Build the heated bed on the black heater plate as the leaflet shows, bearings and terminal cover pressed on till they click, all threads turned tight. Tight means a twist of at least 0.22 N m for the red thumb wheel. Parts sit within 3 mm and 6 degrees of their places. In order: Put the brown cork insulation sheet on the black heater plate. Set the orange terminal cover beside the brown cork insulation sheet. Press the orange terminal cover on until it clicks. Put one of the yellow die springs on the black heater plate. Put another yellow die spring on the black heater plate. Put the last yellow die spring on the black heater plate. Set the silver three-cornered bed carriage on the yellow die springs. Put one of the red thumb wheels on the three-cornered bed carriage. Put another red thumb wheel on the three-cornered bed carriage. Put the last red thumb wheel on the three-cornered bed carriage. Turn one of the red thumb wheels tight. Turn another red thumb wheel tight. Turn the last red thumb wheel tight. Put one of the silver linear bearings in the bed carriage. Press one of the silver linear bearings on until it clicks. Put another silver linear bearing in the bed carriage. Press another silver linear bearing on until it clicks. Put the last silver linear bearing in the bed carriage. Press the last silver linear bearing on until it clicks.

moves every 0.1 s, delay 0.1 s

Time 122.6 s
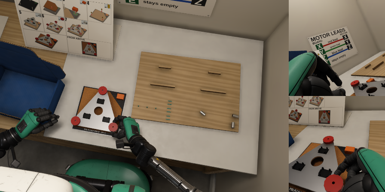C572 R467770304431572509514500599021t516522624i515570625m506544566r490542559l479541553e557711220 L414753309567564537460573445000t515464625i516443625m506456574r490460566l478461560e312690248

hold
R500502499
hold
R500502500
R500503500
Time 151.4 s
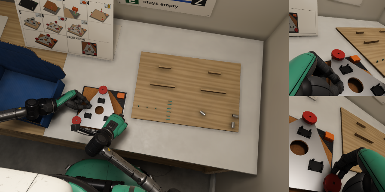C572 R468773305499600501548499588031t515523624i524569625m506569625r490543556l478542551e523743232 L440776328574562473465501406000t516454622i517447626m506455563r490457556l478458551e332705282

Rt500509498i499493498m500495498 Lt505466476
Rt500503500i500498500m500499500 L498510498i509540472
Rt500499500i500501500m500501500 Lt505465478i509541472
Rt500499500i500502500m500502500 L498511498
Rt500498500i500502500m500502500
Rt500498500i500502500m500502500 Lt505464478i509542472
Rt500496500i500503500m500504500 L498511498
Rt500497500m500503500 Li509543471
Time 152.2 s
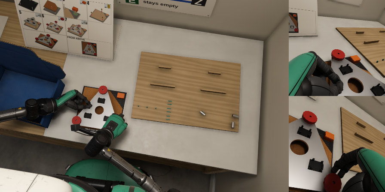C572 R468773305499600501548499588037t515520625i524573626m506572626r490543556l478542551e523743232 L440776328574562473465501406000t516453621i517446626m506455563r490457556l478458551e332705282

Rr500500503l500499501
R501500502m500501500r500498506l501497503 Lt505464477i509545470
R501499502499495500500t500501500r500499504l501498506
R500496503498474500500r500498505l500499504
R500493503499454500500r500499504l500500502
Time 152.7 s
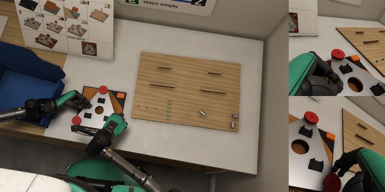C572 R468772305499600500541500591042t515518625i524575626m506575626r490542561l479540555e524742232 L439776327574562473465501406000t516452622i517445626m506455563r490457556l478458551e332705282

R500494502500445500500r500498503l500500502e557460502 Lt505465477
R500496500500443501500r500500502
R500498500499443501500r500500502
R500499501499444502500l500500502
R500500502499445502500
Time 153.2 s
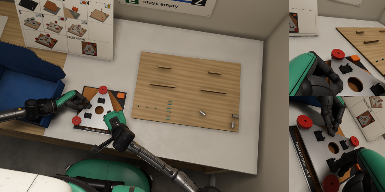C572 R467770304502600499445501583041t515519625i524575626m506575626r490540566l478540558e548723235 L439776327574562473465501406000t516452622i517445626m506455563r490457556l478458551e332704282

R501499503500447502500e513468530
R501499503500448502500e505475535
R502500503499447501500l501499501
R500500501499445501500
R500499501499444501500
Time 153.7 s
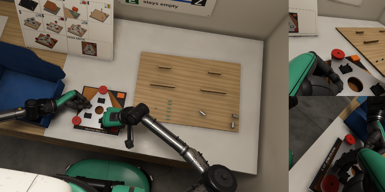C572 R468771304502600500400502500041t515519625i524575626m506575626r490540566l479539560e553711250 L439776327574562473465501406000t516452622i517445626m506455563r490457556l478458551e332705282

R500500501499443501500
R500500501498442500500
R500501501498442499500e465499541
R500502501499443499500
R500505501499443499500
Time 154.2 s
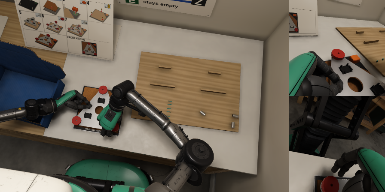C572 R468771304501600500449501414041t515519625i524575626m506575626r490540566l479539560e538713269 L439776327574562473465501406000t516452622i517445626m506455563r490457556l478458551e332704282

R500508501499444499500t500502500i500497500m500498500e469485532
R501506502499461499500t500506500i500494500m500495500e480481525
Rt500501500m500495500e492488511
R501501501500497500500i500494500m500495500
Ri500494500m500494500
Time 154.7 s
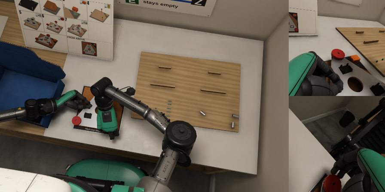C572 R468773304501600500512500401035t515521625i524570626m506570626r490540566l479539560e526708282 L439776327574562473465501406000t516452622i517445626m506455563r490457556l478458551e332705282

Ri499499500
R500501502t500504499i499498499m500499499
Rt501510498i499496498m500498498r500500498l500501498
R500501502499501500500t501513498i499494499m500496498r500500497l501500497
R501501503500520500500t501511498l501500497
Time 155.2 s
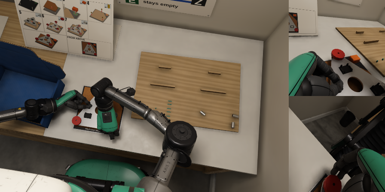C572 R468773304501600500512500401032t515521624i524568625m506568625r490540565l479539559e526708282 L439776327574562473465501406000t516452622i517445626m506455563r490457556l478458551e332704282

R501500505500543500500i499493499r500500497l501500497
R502501505500555500500t501511498i499492498m500494498r500500497
R502501505501558500500t501511498i499490497m500492497r500500497l500500498e535502470
R502501506501558500500t502512498m500491497r500500497l500500498e537499466
R502501506501558501500l500500498e536497463
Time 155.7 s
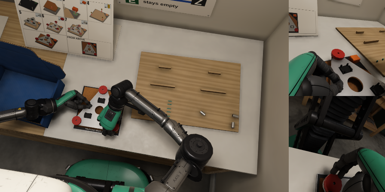C572 R468773304502600500436501423031t514524624i525569626m506569625r490540561l479539555e537710273 L439776327574562473465501406000t516452622i517445626m506455563r490457556l478458551e332705282

R503501506501557501500r500501497l500501498
R503501506501557501500t500512497l500501498 L499510499
R503502506501555501500 L499511499
R503502505501552500500r499501498l500501499e517498466
R502502503501550500500e507513464
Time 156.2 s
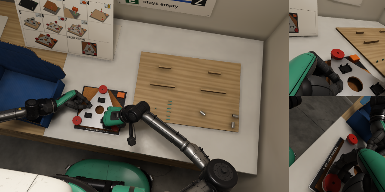C572 R468773305501600499401501515030t517523624i525569626m506568625r491541558l479540552e553707254 L440776327574562473465501406000t516451622i517445626m506455563r490457556l478458551e332705282

R502502503501551500500e497528461
R502503502501552499500e489534464
R502503502501555499500m500494498r500502499l500501499
R501503501500556499500
R499504497500556499500
